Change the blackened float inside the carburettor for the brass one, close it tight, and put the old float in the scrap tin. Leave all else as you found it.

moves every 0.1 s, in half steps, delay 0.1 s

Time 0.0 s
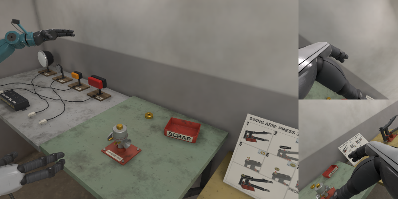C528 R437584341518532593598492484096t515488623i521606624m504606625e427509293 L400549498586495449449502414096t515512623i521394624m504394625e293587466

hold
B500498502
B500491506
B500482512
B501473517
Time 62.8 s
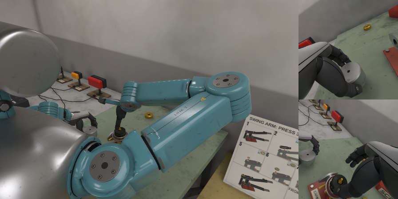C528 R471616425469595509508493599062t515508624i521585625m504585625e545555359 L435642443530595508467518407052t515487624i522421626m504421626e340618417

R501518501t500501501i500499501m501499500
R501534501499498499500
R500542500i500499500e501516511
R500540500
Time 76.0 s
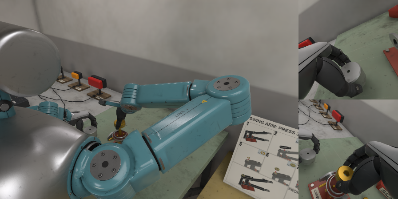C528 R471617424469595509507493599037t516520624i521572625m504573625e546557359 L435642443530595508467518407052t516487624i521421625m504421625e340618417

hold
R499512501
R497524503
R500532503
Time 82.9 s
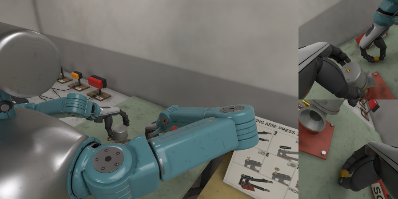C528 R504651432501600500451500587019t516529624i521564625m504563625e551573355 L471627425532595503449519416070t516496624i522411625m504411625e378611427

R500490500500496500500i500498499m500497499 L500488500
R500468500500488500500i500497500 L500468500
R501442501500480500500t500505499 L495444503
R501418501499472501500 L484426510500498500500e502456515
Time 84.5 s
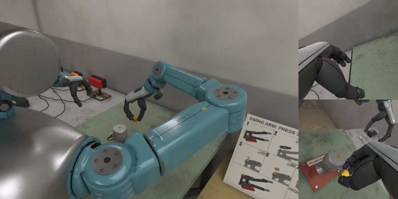C528 R485614427499600500403499524017t516531624i521563625m504563626e545564364 L428606457531595511474519405070t516496624i522411625m504411625e342600427

R442502487500472500500 L435490547501488501500
R458502490499480501500 L451494534500492500500
R476500494499474501500i499496499m501495498 L473496521500494500500
R491500498500456500500 L489498509
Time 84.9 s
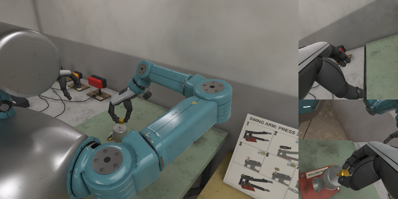C528 R472614425500600500400500504017t516531624i521563625m504563626e540564371 L414604467530595513482519404070t516496624i522411625m504411625e331597423

R500500500500442500500e464512540
R500500500500438500500
R499500501500450500500
R500500500
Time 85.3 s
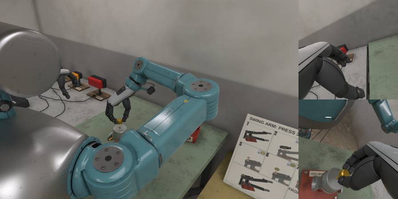C528 R471614424499600500404499472017t516531624i521563625m504563626e533567378 L413604468530595514484519403070t516496624i522411625m504411625e330597422

R500500500500494500500
hold
hold
R501512501
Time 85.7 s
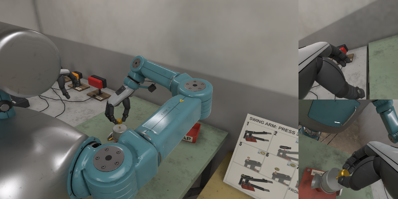C528 R471614424499600500410499456017t516531624i521563625m504562626e531568381 L413604468530595514483519403070t516496624i522411625m504411625e331597422

R501522501
R501522501e500504500
R500516500
R500512500
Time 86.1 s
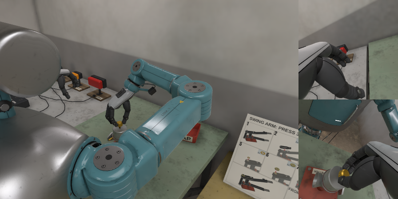C528 R471618425499600500410499457017t516531624i521563625m504562626e531569381 L413604468530595514483519403070t516496624i522411625m504411625e331597422

R500514500
hold
hold
R500502500501516499500t500509498i500495499m500495498
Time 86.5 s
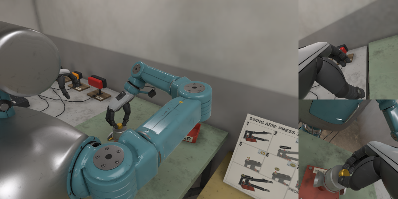C528 R471620425499600500410499457017t516531624i521563625m504562625e531570381 L413604468530595514483519403070t516496624i522411625m504411625e330597422

R500504500500536497500t500513496i500492498m500493497
R500504500500566497500t501514496e540486461
R499502501501594499500
R499502501501606501500e547454435
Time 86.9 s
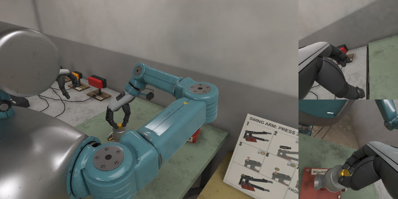C528 R471620424501600500402501481016t516531624i521562625m504562625e536569376 L413604468530594514483519403070t516496624i522411625m504411625e330597422

R499502501500606503500
R500502500500592503500e509426457
R500502500501578501500
R500502500501570501500
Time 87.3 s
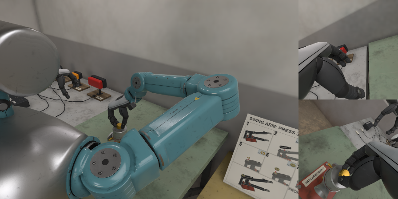C528 R471620424501600500414501551016t516531624i521562625m504562625e542557365 L413604468530594514483519403070t516496624i522411625m504411625e330597422

R500502500500566500500e478452494
R500504500500566500500e490490505
R500504500500566500500e500522516
R501502501500576500500e495532530
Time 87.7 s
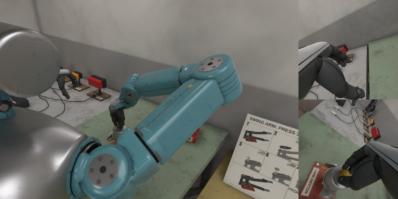C528 R470620425501600500448500585016t516531624i521562625m504562625e538547363 L412604468530595514484519403070t516496624i522411625m504411625e330597422

R500502503500592500500
R500502503500604500500
R500502503500608500500e423480563
R501502501500608500500
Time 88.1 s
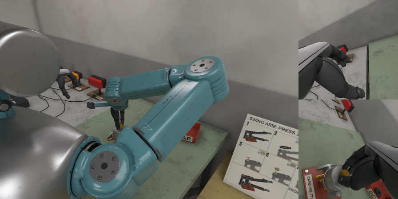C528 R470620425500600500508500600016t516531624i521562625m504562625e533549372 L413604468530595514483519403070t516496624i522411625m504411625e331597422

R501502501501610499500e407490560
R501502501500610497500
R501502501499608499500e412496542
R501502501499608499500
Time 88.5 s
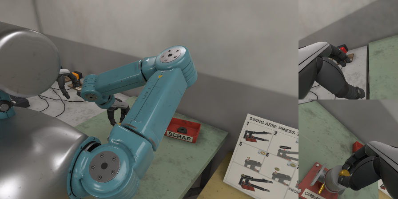C528 R470620425500600501576500565016t516531624i521561625m504562625e515547384 L413604468530595514484519403070t516496624i522411625m504411625e331597422

R501502501499608499500e437512529
R501502499499608499500e440508522
R501502499499608499500e440496514
R500502500500586500500e455496508
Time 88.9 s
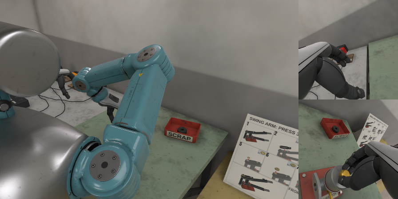C528 R471620426500600501600500493016t516531624i521561625m504562625e501548390 L413604468530595514484519403070t516496624i522411625m504411625e331597422

R500500500500544500500
hold
R499502499
R499502499499500501500
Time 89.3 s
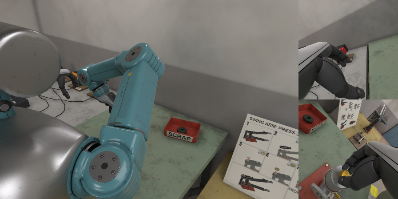C528 R471620426501600501590500455016t515531624i521561625m504562625e496547391 L413604468530595514483519403070t516496624i522411625m504411625e331597422

Rt501511497i499495498m500495498
R499502499499498501500t500504499i500498499m500498499
R499500499500494500500t500499500i500501500m500501500
R499500499500480500500t500499500i500501500m500501500
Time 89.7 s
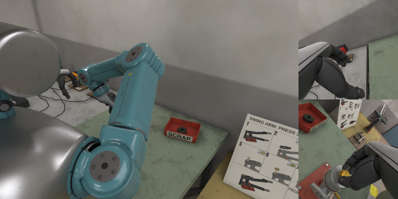C528 R471620425500600500590500456016t516531624i521562625m504562625e496547391 L413604468530595514483519403070t516496624i522411625m504411625e331597422

R499500501500462500500t499498500i500502500m500502500
R497502500500432500500t499498500i500502500m500503500e513476485
R499500499500404500500t499494500i500505500m500506500
R500498497500390500500i500505500
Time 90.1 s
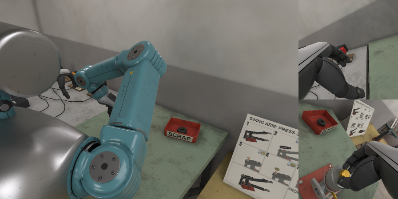C528 R471620426500600500599500483021t516528625i521565625m504565625e497545389 L413604468530595514483519403070t516496624i522411625m504411625e331597422

R499498499500386500500t500497500e559474467
R499500499500386500500
R499500499500386500500e582490455
R501502499500386500500
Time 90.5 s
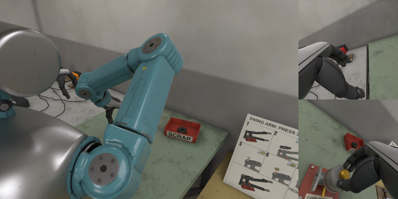C528 R470620425500600500580499561031t515524625i521569625m504570625e509539382 L413604468530594514483519403070t516496624i522411625m504411625e330597422

R501500499500388500500e599514443
R503500497497388500500
R501500499499390501500e583524440
R503502500499404501500e554512451
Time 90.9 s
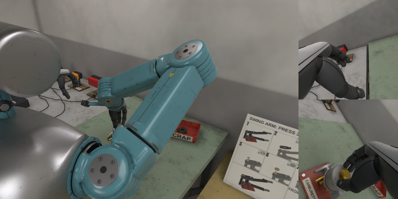C528 R470620425501600500509500600031t515524625i521570625m504570625e529542371 L413604468530594514483519403070t516496624i522411625m504411625e331597422

R503500500499422501500
R503500503499430501500
R503500503501432501500
R503500503501432501500e534564501
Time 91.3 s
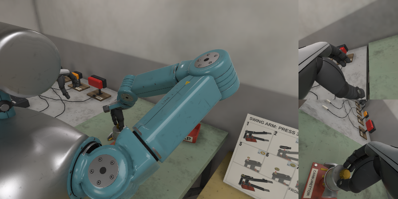C528 R470620424501600499449501586031t515524625i521570625m504570625e537545363 L413604468530594514483519403070t516496624i522411625m504411625e330597422

R501500501500434500500e533586511
R504502501499430499500
R503500500500418500500
R500500500500410500500
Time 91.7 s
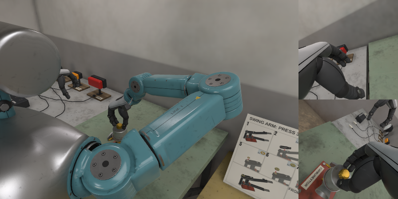C528 R471620425501600500415501552031t515524625i521570625m504570625e543559365 L413604468530595514483519403070t516496624i522411625m504411625e331597422

R500500500500400500500e465542555
R501500501500392500500
R500500503500386500500e429524574
R499502501500384500500
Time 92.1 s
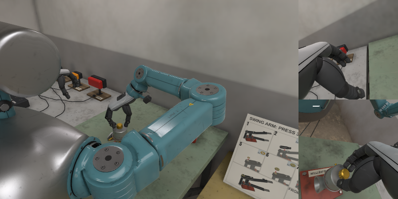C528 R471620425500600500401500484031t515524625i521570625m504570625e537569375 L413604468529595514484519403070t516496624i522411625m504411625e331597422

R499502501501384499500e409504567
R500500503500388497500
R501500501500422497500
hold
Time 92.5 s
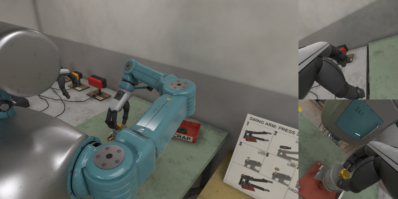C528 R471620425499600500445499416031t515524625i521570625m504570625e519571389 L413604468530595514484519403070t516496624i522411625m504411625e331597422

R501502501501494496500
hold
R500500500501500499500
hold
